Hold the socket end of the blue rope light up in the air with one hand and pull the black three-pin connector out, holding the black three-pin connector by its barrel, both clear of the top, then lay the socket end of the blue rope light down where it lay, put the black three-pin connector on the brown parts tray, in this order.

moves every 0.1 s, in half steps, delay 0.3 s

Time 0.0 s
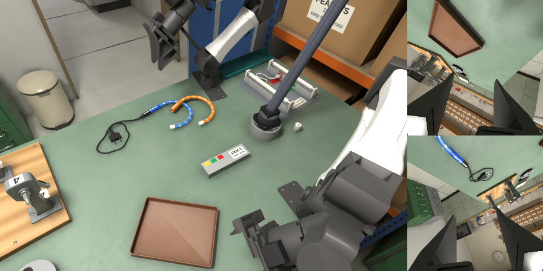C549 R465616418440564453540473413075 L521628285428569493537529412075

hold
R498506499501498503500 L491486513497508501500
R497518496503492506500 L477464531495522502500
R496532495506488506500 L462440554489536503500
R496536495508486506500 L449424570486546506500
R497536494509484509500 L442422582486552506500
R497540494510482510500 L439426592484556505500
R498542492512480507500 L436436598484556505500
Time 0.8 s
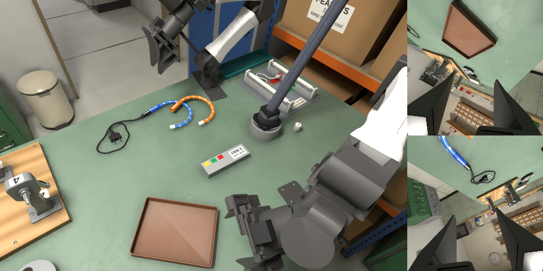C549 R464620418440564452545477414075 L516621292427568503521526406075

R498542492513480505463 L435444599486556506500
R498542492514480503500 L434450598486554506500
R498544492515480501500 L433456600486554506463
R499544493517482498500 L429462603486556509500
R501542494515482497500 L429468603486554509500
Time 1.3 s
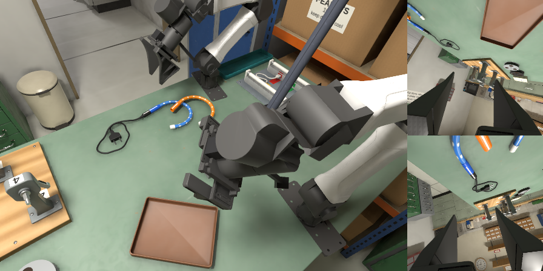C549 R463629417444566451557488419061 L499604316430565530473515405075

R500538496515484497500 L427474606486556509500
R501536498515486497500 L425480607488558510500
R501532498514486496500 L426492608489556508500
R498530499514488496500 L432502611491554509500
R498522499511490497500 L442510605492550507500
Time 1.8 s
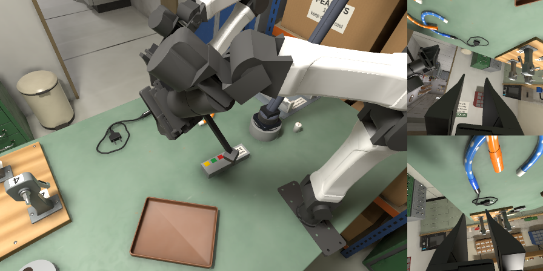C549 R463638416451574453567497426038 L481595341444564552432500426038

R498514499 L451518592494546508500
L459524573494538506500
L465532561495534504500
L477528542497524501500
L489518524
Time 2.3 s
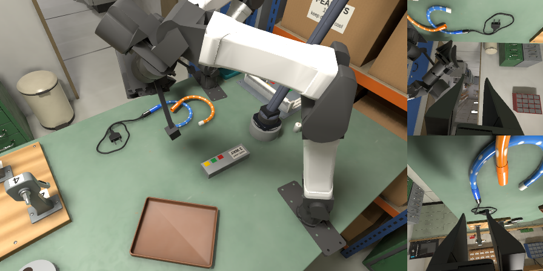C549 R463642417457579456572500431038 L465596365462564567409488459038

hold
hold
R497506496
R495530484499498497500
R494556469498496495500
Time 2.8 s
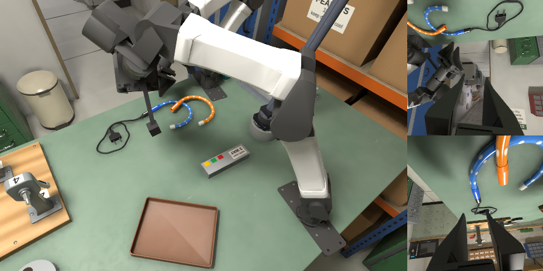C549 R463642417457579456572501431038 L461599371469565570405486471038

R496568473498498492500
R500564484
R502550492497498496500
R505536496
R504522497
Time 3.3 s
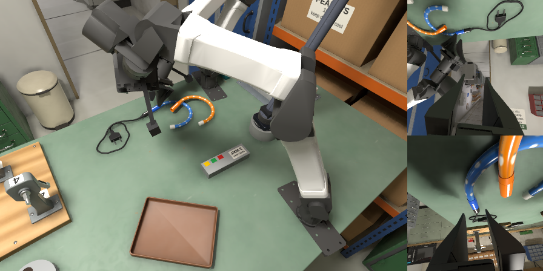C549 R462652412460580455573498431038 L461599371469565570405486471038

hold
hold
hold
R504508500499500497462
hold
hold
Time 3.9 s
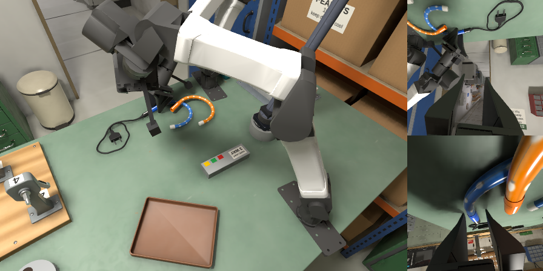C549 R462657412460580454573497432038 L461599371469565570405486471038

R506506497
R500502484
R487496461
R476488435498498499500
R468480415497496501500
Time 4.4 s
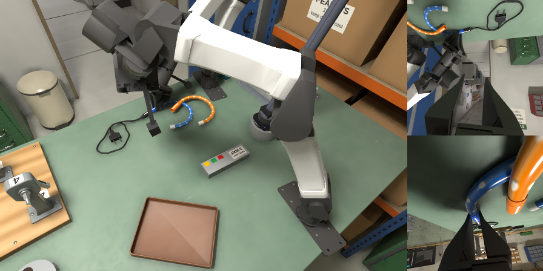C549 R461657412460580454573497432015 L461599371469565570405486471038

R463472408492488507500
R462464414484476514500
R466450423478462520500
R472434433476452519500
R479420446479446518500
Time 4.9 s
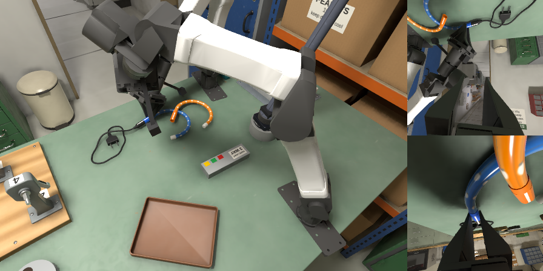C549 R457655397464580452577496436016 L461599371469565570405486471038

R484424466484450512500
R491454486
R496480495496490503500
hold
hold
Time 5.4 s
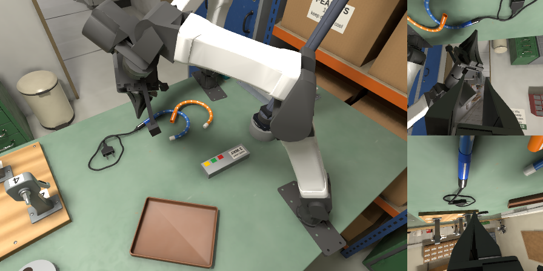C549 R453640385478567429595499470000 L461599371469565570405486471038

R505506512506510497540 L533508515499494497500
R510514524510520494500 L567518531497488494500
R512518533513526493500 L596528545496484491500
R520518535514526491500 L597524552498480495500
R521522536515526490500 L592530554497478496500
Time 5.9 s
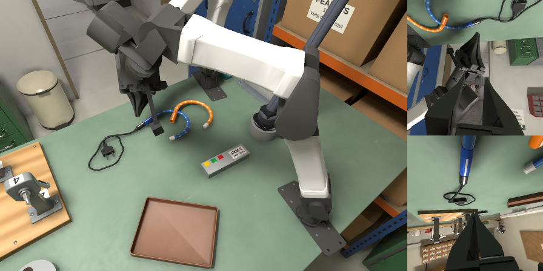C549 R452640386477569431594499467014 L464601372468566568406487468038

R520526538516528488500 L587540558497478494500
R519530537517528489500 L582552560497478494500
R518532534516526491500 L579564560498478492500
R518538530513520493500 L574570565498478492500
R517548527508512493500 L564570571498478492500
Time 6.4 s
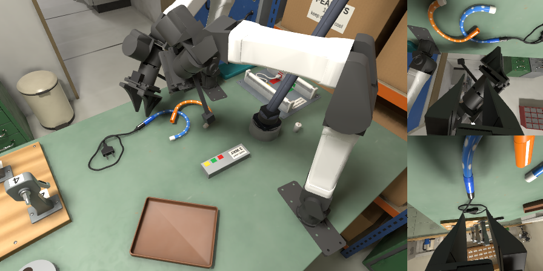C549 R455645394468577445585498447040 L486611387464571560411494454038

R513550518505506496500 L553568574497480494500
R506546510 L544576575497482494500
R499538506 L536586569497488494500
R500530504 L530586559
R499520502 L519576549
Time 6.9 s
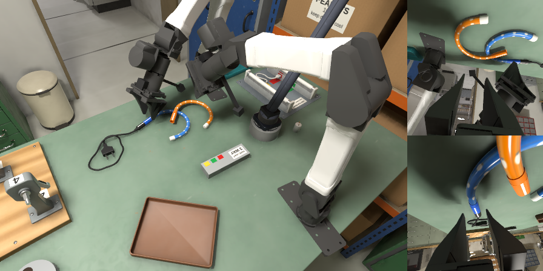C549 R458654399465582454578498438040 L502627404458575552420498439038

L510564541
L505544525
hold
R500512504
hold
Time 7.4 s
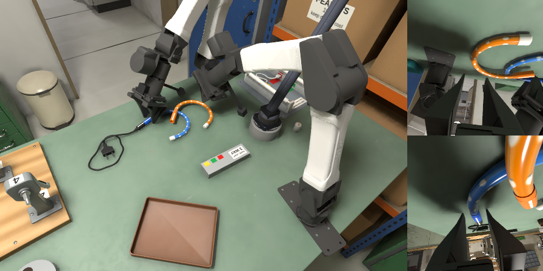C549 R458657399465582454578498438040 L507643417459576550422499437038

L500514504
L503530506501498498500
L504550509
L506560506500498496500
L507556504
L507544504
R500512504502502501460 L505536503499500497472
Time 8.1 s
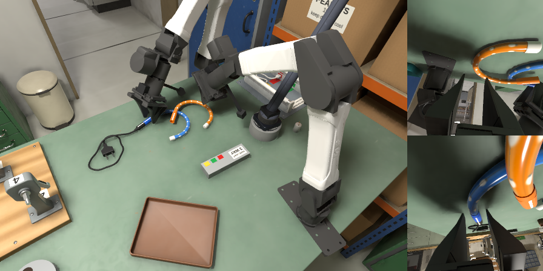C549 R458657399465582454578498438040 L507647418459576551422500437038

L504528500
R500512504
L507516499499500497497
hold
hold
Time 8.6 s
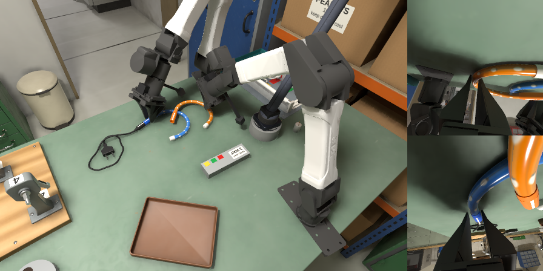C549 R457657399465581454578499438015 L507654419459576551423501436012

R501510503 L507516499499502497500
R495508493 L512516499499514497500
R486504479 L516516500496530498500
R475496457 L525514500497540496500
R469484443 L530512500498544495500
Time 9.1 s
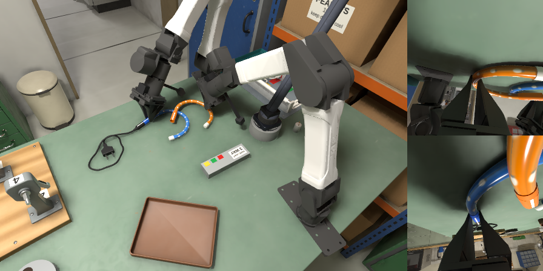C549 R457657399465582454578499438015 L507654419459576551423501437012

R470462445500496500500 L533512497498546495500
R476442455496488503500 L532512495497542494500
R484434466495474504500 L529512493497530494500
R493438478495462504500 L525512491497514494526
R500432484494454503500 L522512489
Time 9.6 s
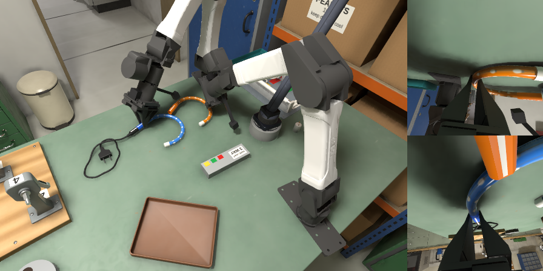C549 R453655391466583455578498438015 L509654420473575560408499461012

R498422487491452504500
R497412489489450508500
R498408490488448510500 L522508489
R499410493487448507500 L523490483495504493500
R501412494488448505500 L523466474
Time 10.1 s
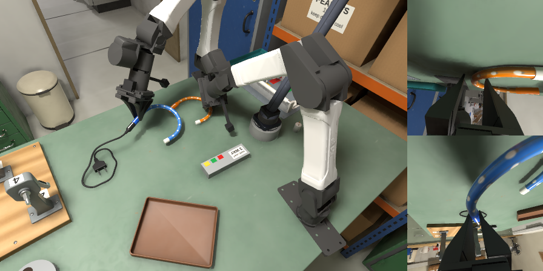C549 R452642387481582446593498464015 L510654420479575563404498471038

R501418494491450504500 L518436462
R503428495494452503500 L509410453502504501500
R502438496492458502500 L493396437506500506500
R502448496493464501500 L482396423509498509500
R500464496495478502500 L476406413507500508500
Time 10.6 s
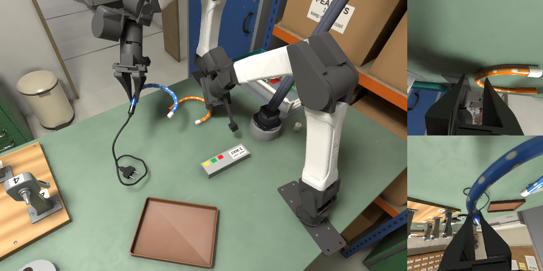C549 R453623386503578437600502507015 L513650415483578560404500472038

L477418408503500506500
L468422408502500505500
L457416416504500509500
L443408420508500511500
R500490496496498498500 L437408423510500512500
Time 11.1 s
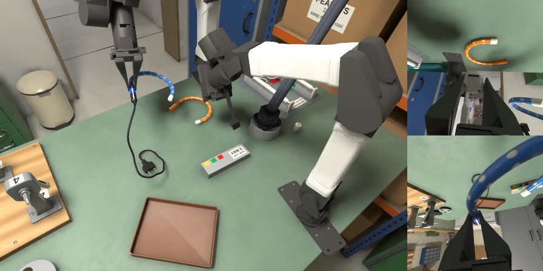C549 R453614386517577438595504531015 L508627397477574564404496471038

L426412431510500512500
L418422438508500511500
L406440452504500509500
L400458462503500506500
L404470476503498504500
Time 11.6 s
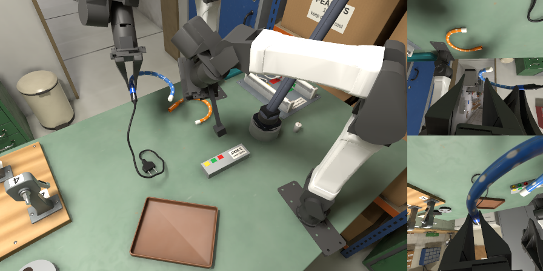C549 R453613386517577438595504531015 L493609377471569566405490469038

L409476483504498502500
L421484492502500501500
L435496499
L462504500
hold
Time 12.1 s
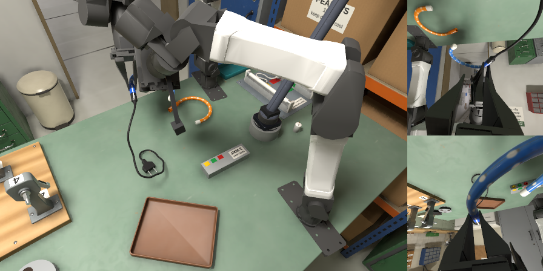C549 R453613386517577438595504531015 L469596369465564568407484467038

L496506498
L496506500
hold
L497512501501502498500
L491532513501504498500
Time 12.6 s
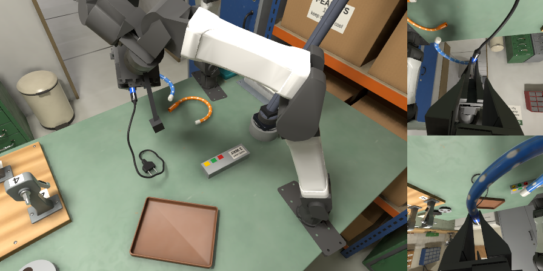C549 R453613386517577438595504531015 L461595369464564568407484467038

L484558526501506498500
L481572531502506496500
L485574537504506497500
L487570536
L489564528502504496500
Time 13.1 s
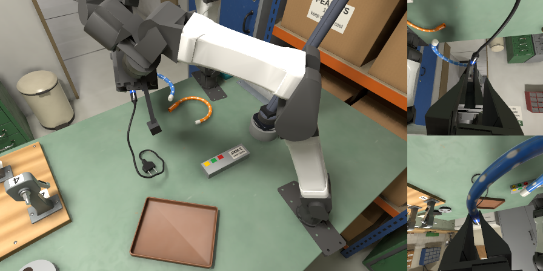C549 R453613386517577438595504531015 L459599371465563569407484468038

L490550522
L492542519
L497532514
hold
hold
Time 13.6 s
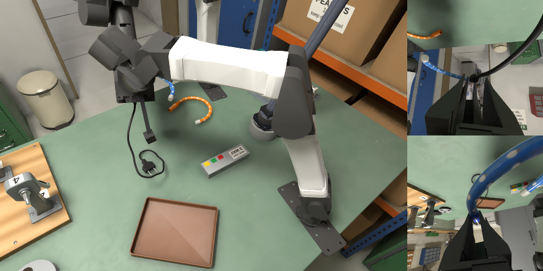C549 R453613386517577438595504531015 L456612377467562571406484470038

L496508503499502497500
L493498501501504498462
L494494503
hold
R500494496
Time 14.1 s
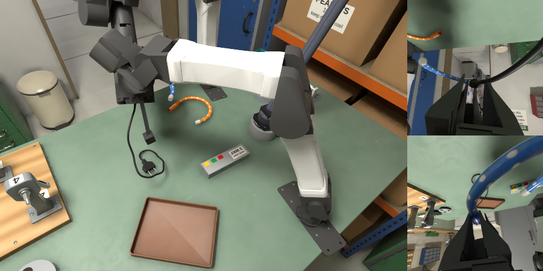C549 R453613386517577438595504531015 L455613378467562571406484471033

R500496500498500499500 L494498499500500500500
R496506520509504500500 L494504477495492497500
R490516544521508502500 L497510451488484493500
R486524568530514503500 L502520428482478488500
R482530588539518503500 L507530406476472485500
R481534608548520503500 L514538385470468479500
R477538628556522505500 L521544364464462474500
R474542647565526505500 L527550344459458471500
R473544665572530505500 L533552325454454467500
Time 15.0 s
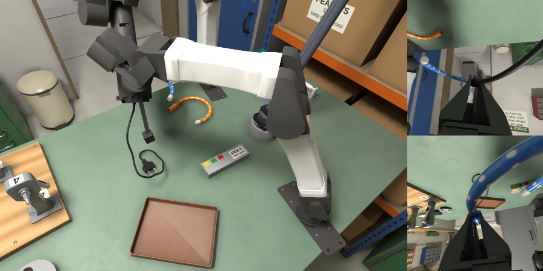C549 R453614387516578439595504530015 L455613377468563570406485470015

R472544680577530505500 L538556310451452465500
R473542685577530505500 L543556301450450462500
R497522612548514499500 L536528374468470476500
R511506547
hold
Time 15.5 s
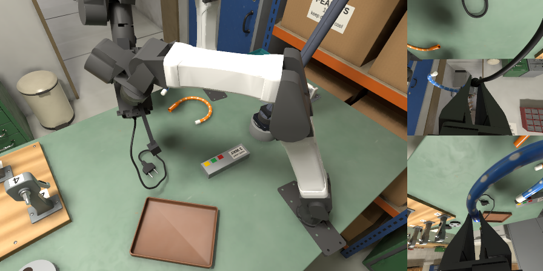C549 R448618404507590457598501519015 L457619359466576555410491457015

hold
hold
hold
hold
R513510509501514503500 L516486486503490506500
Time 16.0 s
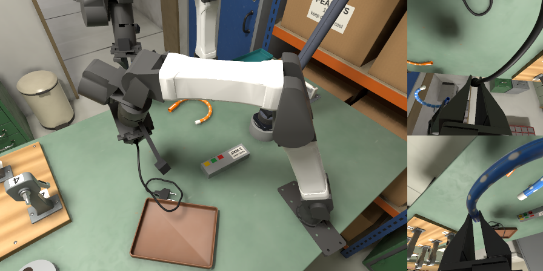C549 R448620412507595469599498516015 L460623350468583546413494451015

R522520510495528504500 L524488472510478510500
R531528510490542506500 L530492461515468515500
R531528505486546509500 L523496453517462516500
R533530502484550509500 L525502450518458517500
R531532501484552509500 L527508449517456516500
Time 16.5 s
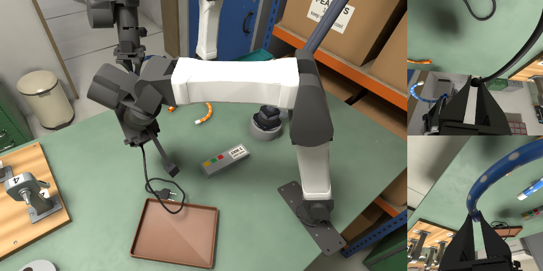C549 R451623412503594466600499504015 L463623347462580546418493443015

R527536501485552508500 L530514448512454516500
R522542501483552507500 L531518446509452514500
R516544500482552508500 L530522444508450511500
R512542499485548508500 L529524441507450508500
R508540498487540507500 L528524440504450505500
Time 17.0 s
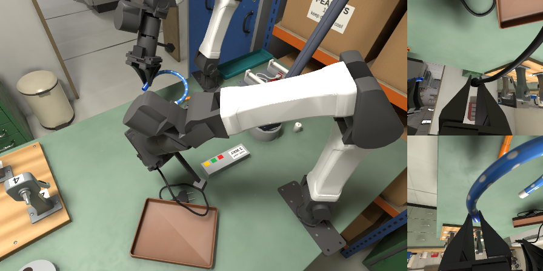C549 R458631413481588457592502461015 L469627335438569537444494417015

R505546498490532506500 L529526441504450502500
R503558499493520505500 L528528443503450499500
R501568498 L527530444503450495500
R501566498 L527530449502452492500
R501560498 L527528453503456490500
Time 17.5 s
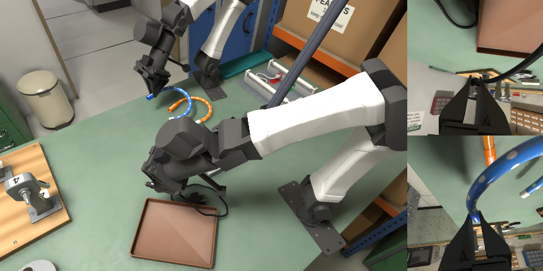C549 R461643413463583458574499433015 L477635322427567511482497402015

R501548498 L526526460504462488500
R503536499 L523526465505468487500
R502522501 L518524475504480488500
R500514500 L511518488
hold
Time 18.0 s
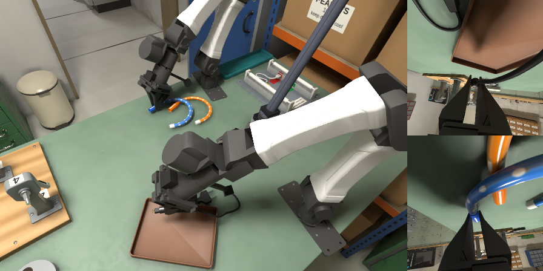C549 R461656412461582457573499431015 L483641311432573488517499401015

L505508496499496497500
hold
hold
L505508496
R502510501500502500521
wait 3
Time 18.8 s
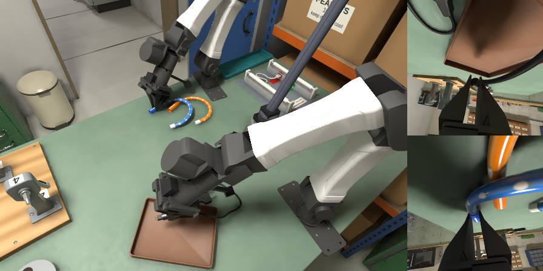C549 R461657412461581457573499431015 L484643309435575485522500402015

R504506502 L505510496
R504490502 L504520497
R505468503 L502534496501498498500
R505436503 L501544494500498500500
R503410504499500502500 L500544496502500501500
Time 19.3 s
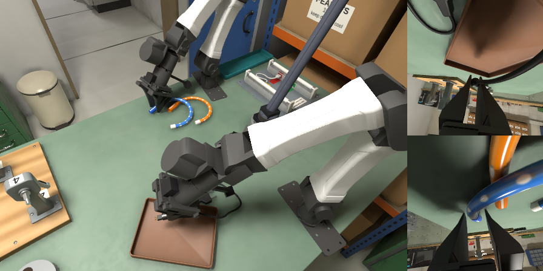C549 R461657412460581457573499431036 L484643309435575485522500402015

R507398508 L500540496
R517400516 L500536496
R525410525 L502530496499500502500
R526426528 L504526497
R518452521 L503518499500502500500
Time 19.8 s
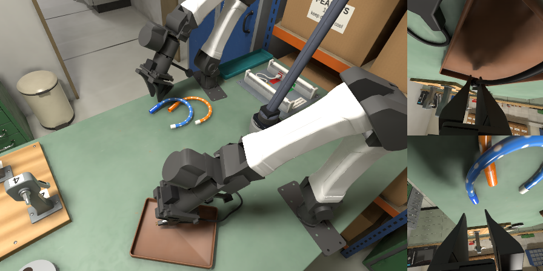C549 R463643414461582458572499431036 L484651309435574486522501403015

R509476509
hold
hold
L504508497501500498521
hold
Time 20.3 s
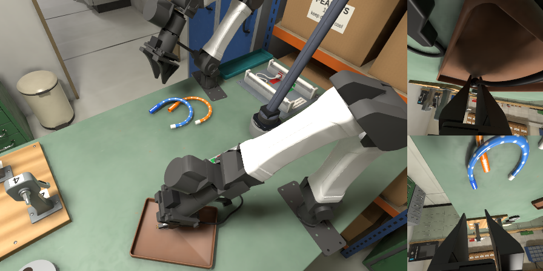C549 R467630419461582459572499431036 L484654309434573486522501402015

hold
hold
L503506499
L503490499
L503468499
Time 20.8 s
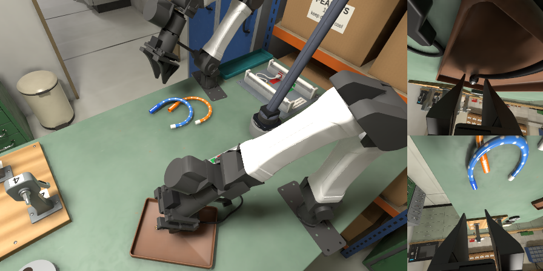C549 R467630419461582459572499431036 L484654308434573485523501403036

L503436499500502500500
L500408500
L501394503
L505396503
L512406504
L513420505
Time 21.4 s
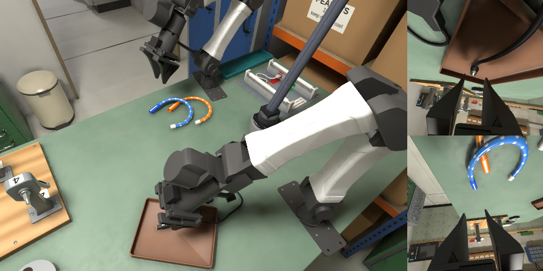C549 R467630419461582459572499431036 L486646308436575486522500403036

L512446504
L505470503
hold
hold
hold
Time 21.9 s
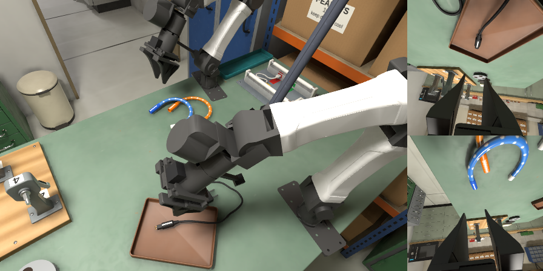C549 R467630419461582459572499431036 L488628309435575486522501402036

hold
hold
hold
hold
hold
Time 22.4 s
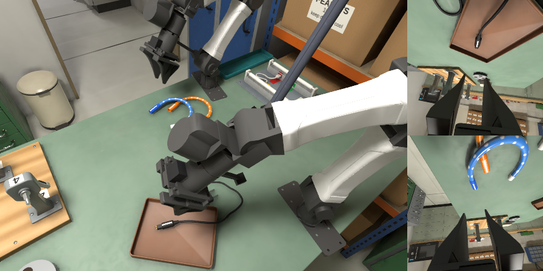C549 R467630419461582459572499431036 L488628309435575486522500402036

hold
hold
hold
hold
hold
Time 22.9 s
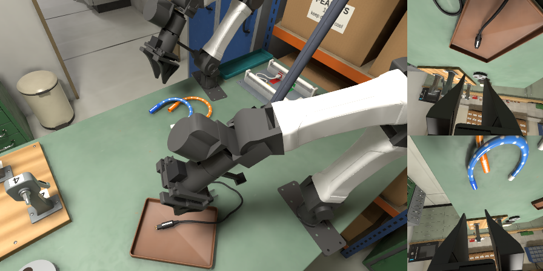C549 R467630419461582459572499431036 L488628309435575486522500402036

done
